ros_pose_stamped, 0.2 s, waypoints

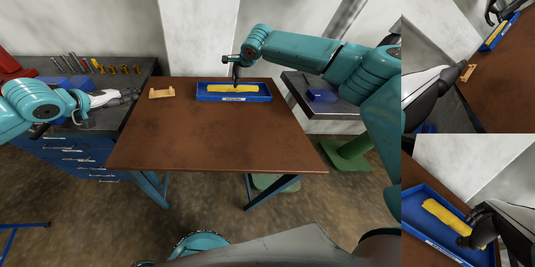R 705 -287 945, 7 -2 -100, 95 -29 7, 44, tips 16 18 124, 21 77 125, 4 76 125. L 588 177 935, 21 -13 -97, -82 52 -25, 29, tips 55 -104 74, 27 -143 97, 5 -153 102. Base. Camera 179 -15 1269, 62 -13 -78, -20 -98 0
right_pose: {position: {x: 0.7054, y: -0.2871, z: 0.9454}, orientation: {x: 0.804, y: 0.593, z: 0.021, w: 0.028}}
right_gripper: {position: 0.0436}
right_thumb: {thumb_x: 0.0155, thumb_y: 0.0178, thumb_z: 0.1243}
right_index: {index_x: 0.0211, index_y: 0.0766, index_z: 0.1253}
right_middle: {middle_x: 0.0042, middle_y: 0.0762, middle_z: 0.1252}
left_pose: {position: {x: 0.5883, y: 0.1770, z: 0.9348}, orientation: {x: -0.480, y: 0.868, z: -0.108, w: 0.062}}
left_gripper: {position: 0.0292}
left_thumb: {thumb_x: 0.0551, thumb_y: -0.1040, thumb_z: 0.0742}
left_index: {index_x: 0.0266, index_y: -0.1433, index_z: 0.0970}
left_middle: {middle_x: 0.0047, middle_y: -0.1531, middle_z: 0.1025}
base: {forward: 0.0000, left: 0.0000, turn_left: 0.000}

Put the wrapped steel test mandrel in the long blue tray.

right_pose: {position: {x: 0.6560, y: -0.2748, z: 0.9614}, orientation: {x: 0.799, y: 0.600, z: 0.024, w: 0.031}}
right_gripper: {position: 0.0427}
right_thumb: {thumb_x: 0.0159, thumb_y: 0.0172, thumb_z: 0.1241}
right_index: {index_x: 0.0212, index_y: 0.0760, index_z: 0.1255}
right_middle: {middle_x: 0.0041, middle_y: 0.0755, middle_z: 0.1254}
left_pose: {position: {x: 0.5879, y: 0.1769, z: 0.9347}, orientation: {x: -0.480, y: 0.868, z: -0.108, w: 0.062}}
left_gripper: {position: 0.0293}
left_thumb: {thumb_x: 0.0553, thumb_y: -0.1039, thumb_z: 0.0743}
left_index: {index_x: 0.0265, index_y: -0.1429, index_z: 0.0966}
left_middle: {middle_x: 0.0047, middle_y: -0.1533, middle_z: 0.1023}
